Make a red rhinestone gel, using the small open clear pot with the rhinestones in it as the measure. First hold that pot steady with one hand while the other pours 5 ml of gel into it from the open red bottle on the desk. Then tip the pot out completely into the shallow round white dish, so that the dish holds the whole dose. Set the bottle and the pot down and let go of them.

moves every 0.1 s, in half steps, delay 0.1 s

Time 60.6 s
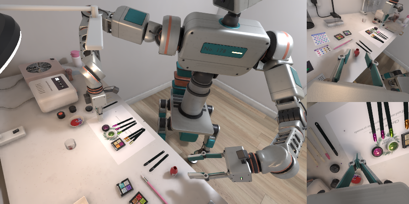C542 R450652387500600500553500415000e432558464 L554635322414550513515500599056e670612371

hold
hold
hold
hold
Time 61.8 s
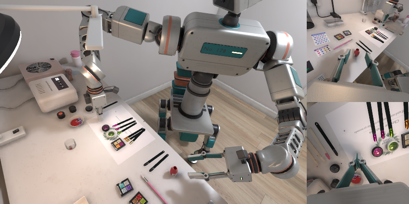C542 R450652387500600500553500415000e432558464 L554635322414550513515500599056e670612371

hold
hold
hold
hold
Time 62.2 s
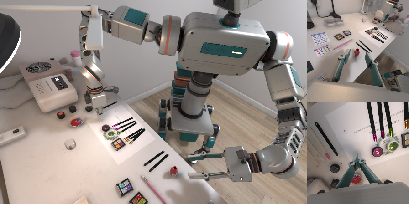C542 R450652387500600500553500415000e432558464 L554635322414550513515500599056e670612371

hold
hold
hold
hold
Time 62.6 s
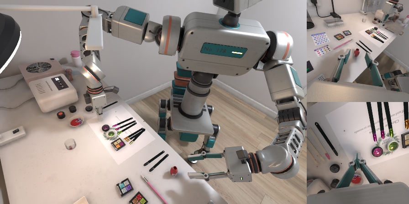C542 R450652387500600500553500415000e432558464 L554635322414550513515500599056e670612371

hold
hold
hold
hold
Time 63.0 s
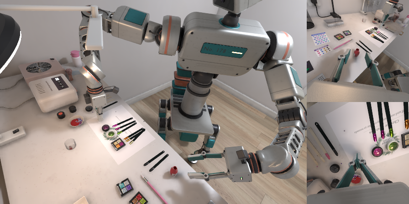C542 R450652387500600500553500415000e432558464 L554635322414550513515500599056e670612371

hold
hold
hold
hold
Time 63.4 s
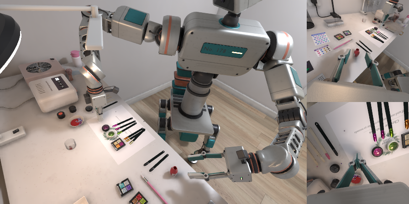C542 R450652387500600500553500415000e432558464 L554635322414550513515500599056e670612371

hold
hold
hold
R500496500
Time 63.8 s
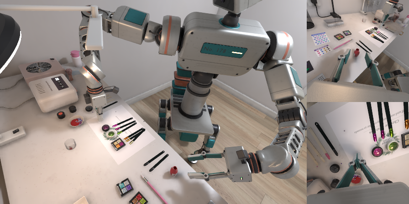C542 R450652387500600500553500415000e432558464 L554635322414550513515500599056e670612371

R500490500
R496478500
R492470498
R478468495
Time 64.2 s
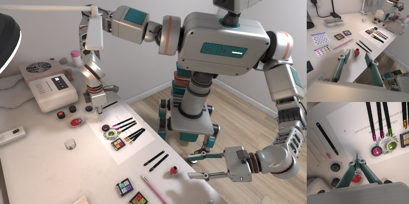C542 R450650387500600500553500415000e432557464 L554635322414550513515500599056e670612371

R462470492
R441478487
R423486482
R411494480e496522494
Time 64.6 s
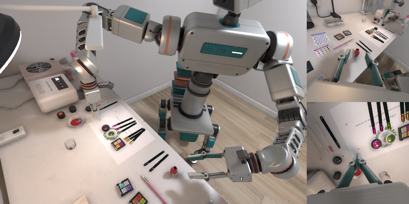C542 R443645386500600500553500415000e433555465 L554635322414550513515500599056e670612371

R407498480
R413504482
R425508486
R446516489
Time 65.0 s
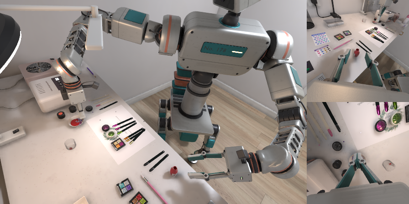C542 R428645382501600500553500415000e432559464 L554635322414550513515500599056e670611371

R464518492
R482518497
R492514498
hold
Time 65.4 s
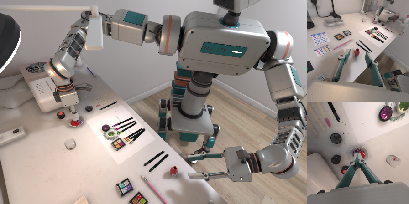C542 R422647381500600500553500415000e432562462 L554635322414550513515500599056e670612371

R500504500
R500502500
hold
hold
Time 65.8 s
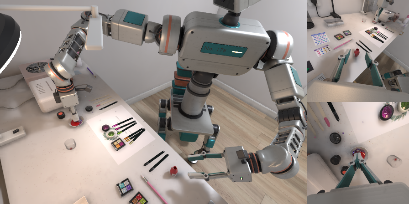C542 R422648381500600500553500415000e432562462 L554635322414550513515500599056e670612371

hold
hold
hold
hold
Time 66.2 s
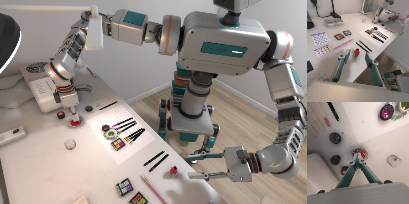C542 R422648381500600500553500415000e432562462 L554635322414550513515500599056e670612371

hold
hold
hold
hold
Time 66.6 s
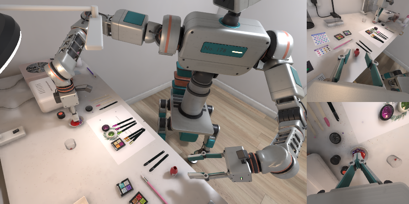C542 R422648381500600500553500415000e432562462 L554635322414550513515500599056e670612371

hold
hold
hold
hold
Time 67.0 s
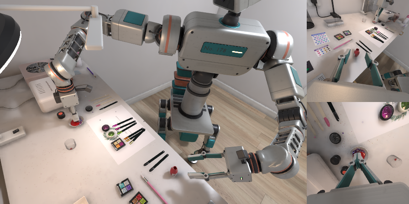C542 R422648381500600500553500415000e432562462 L554635322414550513515500599056e670612371

hold
hold
hold
hold
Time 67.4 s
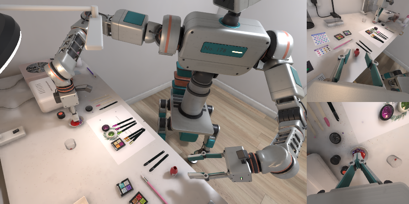C542 R422648381500600500553500415000e432562462 L554635322414550513515500599056e670612371

hold
hold
hold
hold
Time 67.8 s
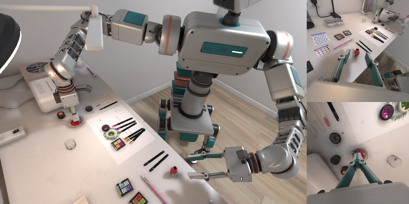C542 R422648381500600500553500415000e432562462 L554635322414550513515500599056e670612371

hold
hold
hold
hold
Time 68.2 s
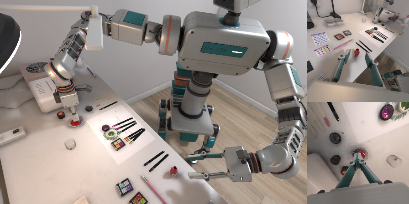C542 R422648381500600500553500415000e432562462 L554635322414550513515500599056e670612371

hold
hold
hold
hold
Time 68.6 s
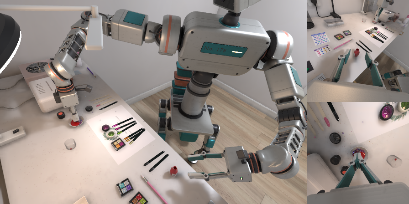C542 R422648381500600500553500415000e432562462 L554635322414550513515500599056e670612371

hold
hold
hold
hold
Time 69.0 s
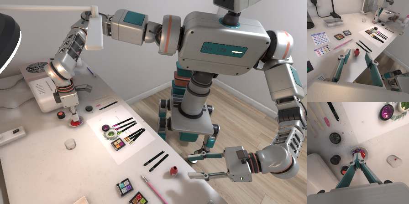C542 R422648381500600500553500415000e432562462 L554635322414550513515500599056e670612371

hold
hold
hold
hold
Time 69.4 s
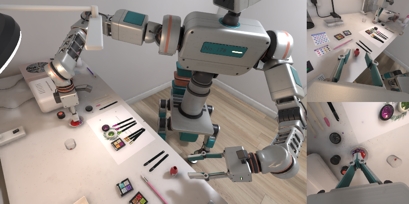C542 R422648381500600500553500415000e432562462 L554635322414550513515500599056e670612371

hold
hold
hold
R500496500500500500515
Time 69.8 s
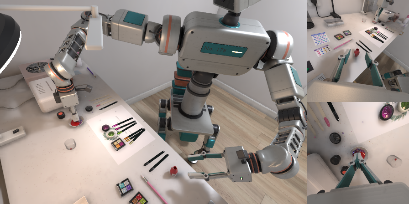C542 R422648381500600500553500415000e432562462 L554635322414550513515500599056e670612371

R504490500
R514484503
R528482505
R552486510
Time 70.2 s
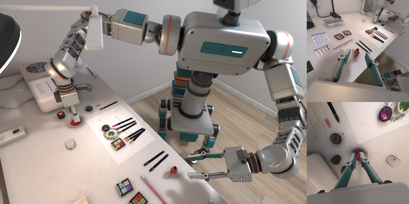C542 R423647381500600500553500415015e432562462 L554635322414550513515500599056e670612371

R571490515
R591496520
R599500523500502498500
R595508522
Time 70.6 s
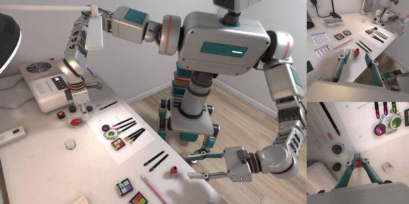C542 R435645384499600500553500415015e432558464 L554635322414550513515500599056e670612371

R583516520
R559524513
R540528508
R522526503
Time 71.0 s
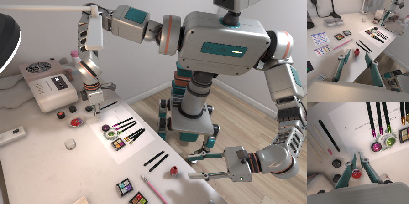C542 R448648387500600500552500415015e432556465 L554635322414550513515500599056e670612371

R510522502
R502514502
R500510500
hold
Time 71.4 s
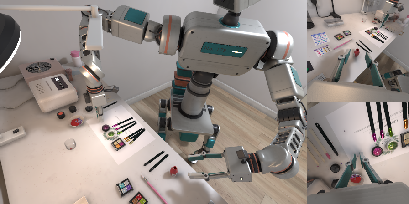C542 R450651387500600500552500414015e432557464 L554635322414550513515500599056e670612371

hold
hold
R500500500500500500496
R500502500
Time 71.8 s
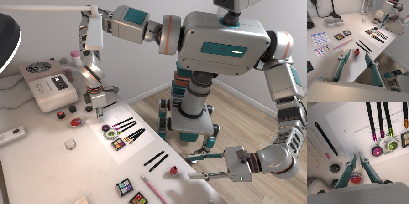C542 R450652387500600500552500414015e432558464 L554635322414550513515500599056e670611371

hold
hold
R500500500500500500497
R500502500
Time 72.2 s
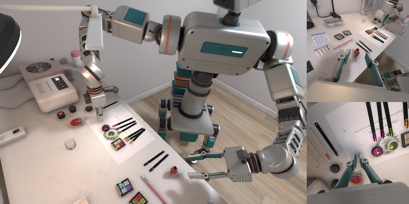C542 R450652387500600500552500414008e432558464 L554635322414550513515500599056e670612371

hold
hold
R500500500500500500497
hold
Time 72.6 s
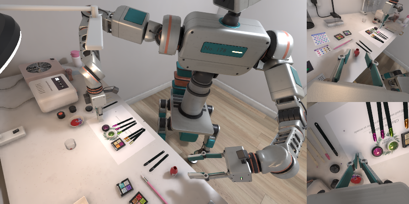C542 R450652387500600500552500414002e432558464 L554635322414550513515500599056e670612371

R500502500500500500507
hold
hold
hold
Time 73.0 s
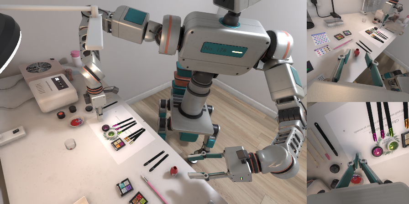C542 R450652387500600500552500414004e432558464 L554635322414550513515500599056e670612371

hold
hold
hold
hold
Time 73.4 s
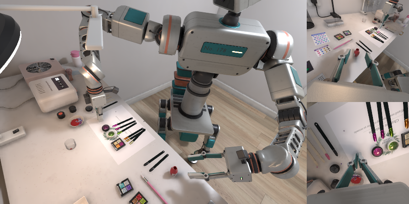C542 R450652387500600500552500414004e432558464 L554635322414550513515500599056e670612371

R500500500
R500498500
R500494500500498500500
R500490500
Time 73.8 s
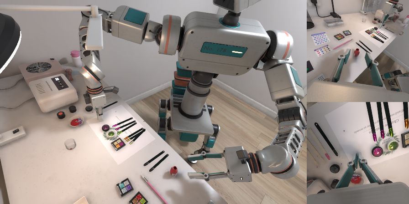C542 R450652387500600500552500414004e432558464 L554635322414550513515500599056e670612371

R500482500
R500476500
R500472500
R500472500
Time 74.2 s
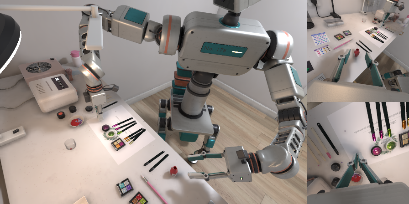C542 R450649387500600500553500415004e432556465 L554635322414550513515500599056e670612371

R500478500
R500484500
hold
hold
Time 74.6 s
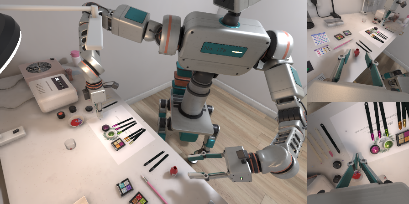C542 R450645387500600500553500415004e432555465 L554635322414550513515500599056e670612371

hold
hold
hold
hold
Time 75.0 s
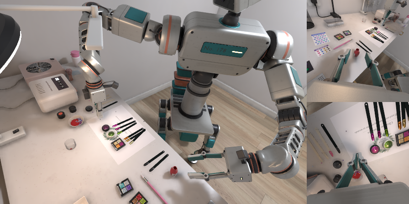C542 R450645387500600500553500415004e433554466 L554635322414550513515500599056e670612371

hold
R492500498
R482500497
R466498492
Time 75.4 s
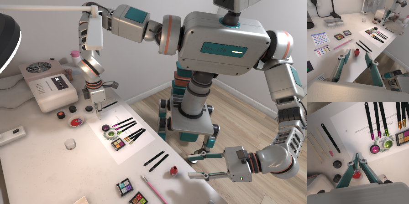C542 R449645387500600500553500415004e433555466 L554635322414550513515500599056e670612371

R450498490
R435498485e498516500
R423500482
R419500482
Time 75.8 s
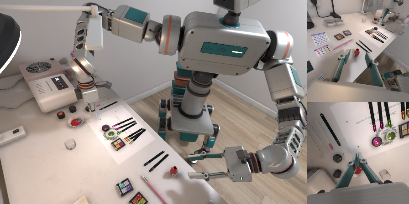C542 R441645385500600500553500415004e432555465 L554635322414550513515500599056e670612371

R415500482500500502500
R423502484
R433508485
R450514490
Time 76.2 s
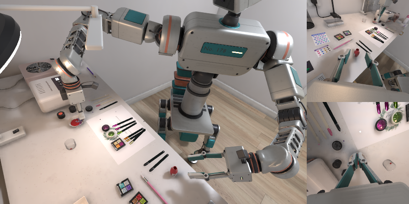C542 R428645382501600500553500415004e432559464 L554635322414550513515500599056e670612371

R466518492
R482516497
R492514500
R498508500
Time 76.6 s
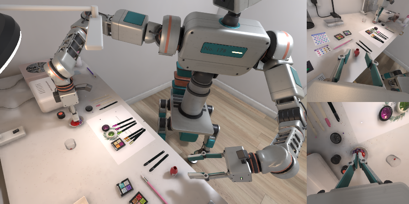C542 R422647381500600500553500415004e432562462 L554635322414550513515500599056e670612371

hold
hold
hold
hold
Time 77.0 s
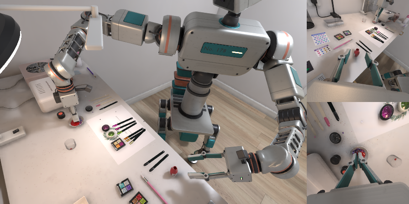C542 R422648381500600500553500415004e432562462 L554635322414550513515500599056e670612371

hold
hold
R500496500500500500511
R504492500
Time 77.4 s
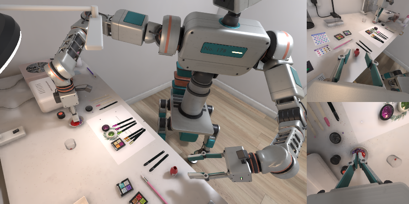C542 R422648381500600500553500415004e432562462 L554635322414550513515500599056e670612371

R516486503
R530484507
R553484513
R573490519
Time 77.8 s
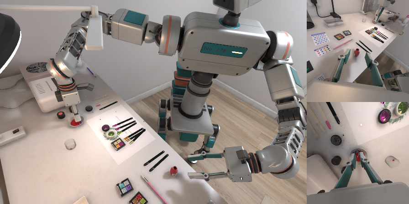C542 R425646382500600500553500415015e432561463 L554635322414550513515500599056e670612371

R591496522
R599502525
R595508524
R583516522
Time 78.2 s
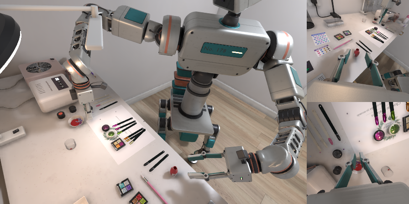C542 R439645385499600500553500415015e432556465 L554635322414550513515500599056e670612371

R559522517
R540528510
R520526505
R510522500
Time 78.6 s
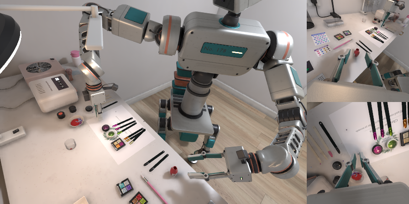C542 R449649388499600500553500415015e432555465 L554635322414550513515500599056e670612371

R502516500
hold
hold
R500502500
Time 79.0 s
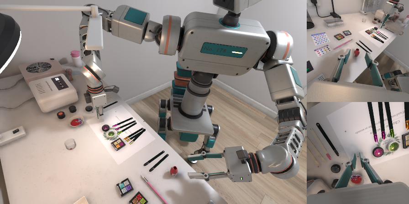C542 R450652388500600500553500415015e432557465 L554635322414550513515500599056e670612371

R500502500500500500496
hold
hold
hold
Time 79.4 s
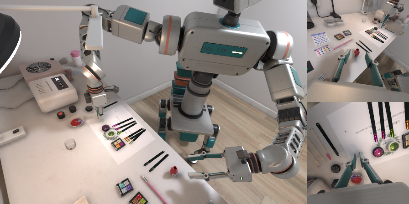C542 R450652388500600500553500415012e432557465 L554635322414550513515500599056e670612371

R500502500500500500497
R500502500500500500494
R500500500500500500504
R500500500
